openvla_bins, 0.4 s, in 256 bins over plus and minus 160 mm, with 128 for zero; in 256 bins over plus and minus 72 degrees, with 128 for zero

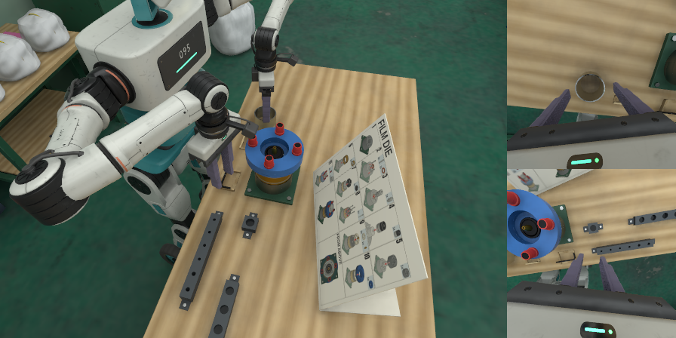R -77 18 783, 3 61 79, -54 68 -50, 40. L 43 -217 1117, 3 61 79, 1 79 -61, 106. Base. Camera 824, -3 -61 -79

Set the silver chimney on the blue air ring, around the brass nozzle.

96 164 111 128 128 128 79 128 128 128 128 128 128 211 128 128 128
